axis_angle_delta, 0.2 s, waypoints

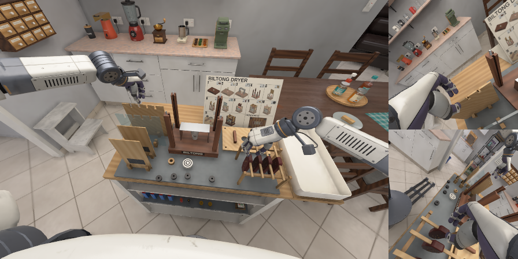R 458 -195 184, 0 0 -100, 0 100 0, 22, tips 15 28 124, 24 65 125, 6 65 125, -10 40 66, -22 39 60. L 635 312 279, 0 -1 -100, -100 0 0, 20, tips 15 -29 124, 24 -64 125, 6 -64 125, -10 -40 66, -21 -39 60. Base. Head 6 50. Camera 127 8 691, 64 7 -76, 11 -99 0

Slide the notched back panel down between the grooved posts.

right thumb: 0.0 0.1 -0.1; index: 0.0 -0.1 0.0; middle: 0.0 0.0 0.0; ring: 0.0 0.0 0.0; little: 0.0 0.0 -0.1
left position: 0.0 0.0 0.1; gripper: 2.0; thumb: 0.0 0.1 0.0; index: 0.0 -0.1 0.0; middle: 0.0 0.0 0.0; ring: 0.0 -0.1 0.0; little: 0.0 0.0 0.0
base: 0.0 0.0 0.0
